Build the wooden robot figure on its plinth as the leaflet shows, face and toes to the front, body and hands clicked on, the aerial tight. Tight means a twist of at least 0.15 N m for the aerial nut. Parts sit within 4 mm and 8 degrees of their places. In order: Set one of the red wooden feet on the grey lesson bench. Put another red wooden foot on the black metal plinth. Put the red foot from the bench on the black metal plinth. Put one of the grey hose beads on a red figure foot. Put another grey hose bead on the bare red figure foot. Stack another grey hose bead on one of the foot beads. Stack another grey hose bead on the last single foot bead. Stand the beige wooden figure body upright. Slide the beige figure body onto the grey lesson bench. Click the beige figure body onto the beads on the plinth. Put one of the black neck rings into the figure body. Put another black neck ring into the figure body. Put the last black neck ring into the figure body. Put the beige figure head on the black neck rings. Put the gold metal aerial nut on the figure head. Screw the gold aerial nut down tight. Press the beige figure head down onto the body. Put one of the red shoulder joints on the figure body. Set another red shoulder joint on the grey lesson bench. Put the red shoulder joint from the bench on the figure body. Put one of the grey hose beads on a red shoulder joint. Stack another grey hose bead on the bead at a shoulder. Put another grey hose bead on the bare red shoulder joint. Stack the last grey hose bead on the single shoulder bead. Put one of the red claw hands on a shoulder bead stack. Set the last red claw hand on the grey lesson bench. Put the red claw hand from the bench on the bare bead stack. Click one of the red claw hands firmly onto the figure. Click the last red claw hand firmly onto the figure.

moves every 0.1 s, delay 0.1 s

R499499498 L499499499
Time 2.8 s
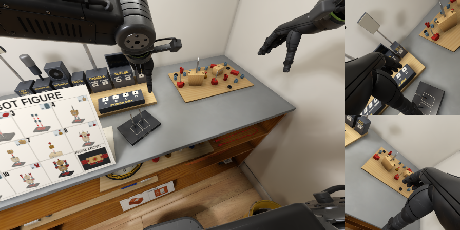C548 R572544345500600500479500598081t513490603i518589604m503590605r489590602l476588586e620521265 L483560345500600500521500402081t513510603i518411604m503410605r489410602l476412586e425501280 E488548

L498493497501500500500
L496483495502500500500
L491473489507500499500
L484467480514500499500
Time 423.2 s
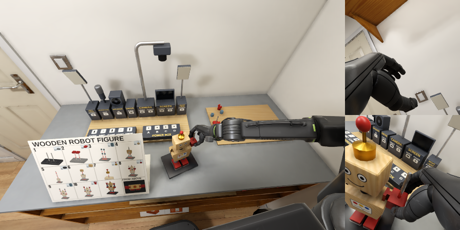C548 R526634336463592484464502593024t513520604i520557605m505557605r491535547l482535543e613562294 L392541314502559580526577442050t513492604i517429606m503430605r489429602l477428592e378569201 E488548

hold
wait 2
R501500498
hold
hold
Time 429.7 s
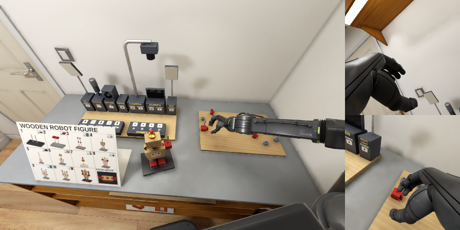C548 R552641358461592503506500600035t513515604i520563606m505563605r492534556l482533550e615563290 L392541314502559580526577442050t513492604i517429606m503430605r489429602l477428592e378569202 E488548

hold
hold
hold
R502502508t500498500i500502499m500502500
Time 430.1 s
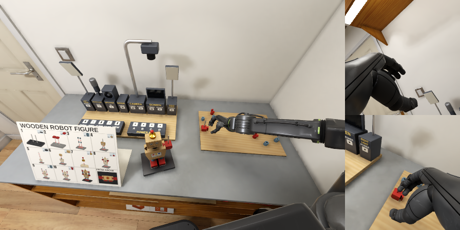C548 R552641358461592503506500600035t513515604i520563606m505563605r492534556l482533550e616563290 L392541314502559580526577442050t513492604i517429606m503430605r489429602l477428592e379569201 E488548

R504504519
R506509534i500502500
R508513544
R508521546500501500500
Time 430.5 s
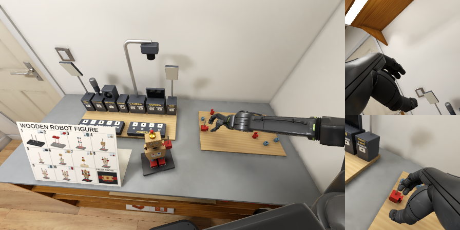C548 R553643364461592502506500600038t513514604i520565605m506565605r492534556l482533550e614563293 L392541314502559580526577442050t513492604i517429606m503430605r489429602l477428592e378569202 E488548

R508527543
R506528530
R504525517
R502516507
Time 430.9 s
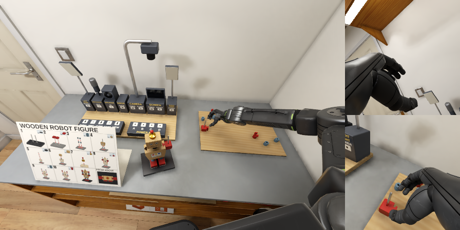C548 R556651377461592502507501600039t513514604i520565605m506565605r492534556l482533550e605567302 L392541314502559580526577442050t513492604i517429606m503430605r489429602l477428592e378569201 E488548

hold
R500502500
hold
hold
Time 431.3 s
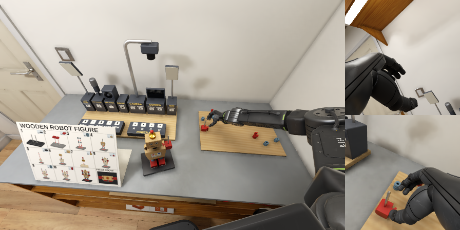C548 R556655380461592502507500600039t513514604i520565605m506565605r492534556l482533550e602569304 L392541314502559580526577442050t513492604i517429606m503430605r489429602l477428592e378569201 E488548

hold
R496507499
R492515500
R487523500
